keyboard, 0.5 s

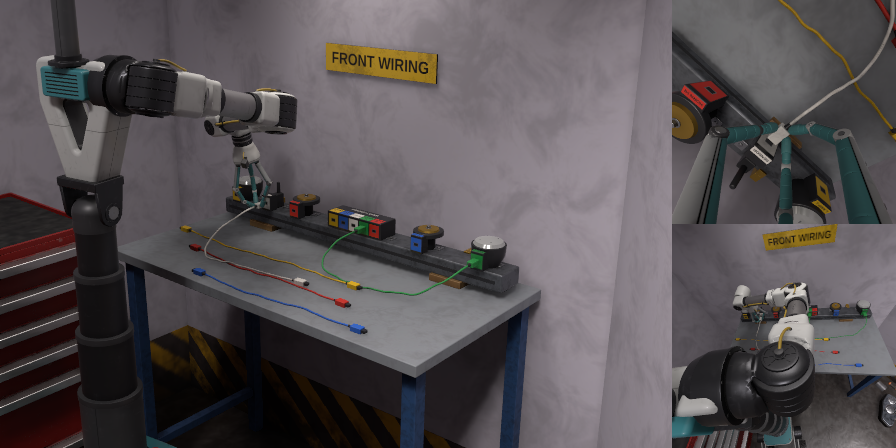R -245 786 2501, 16 98 14, -89 8 45, 15, tips 0 -16 198, 9 8 198, -8 9 197. Base. Camera 885, 0 32 95, 100 0 0

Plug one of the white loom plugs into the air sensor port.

> d2 w2 x14 thumb 0 8 -3 index -10 -7 -6 middle 9 -7 -5
